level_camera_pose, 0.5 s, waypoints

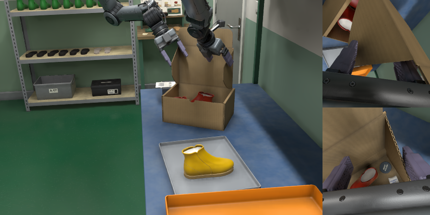R 228 396 1402, 47 75 47, 70 1 -71, 94. L 57 403 1466, 49 81 -32, 87 -43 25, 68. Base. Camera 653, -1 39 92, 100 4 0
R557599601547575547570501429094 L514601616549581468587457525068 B500500500

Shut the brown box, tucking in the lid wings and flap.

R559602597540576552579501439054 L514600615550581468587453517068
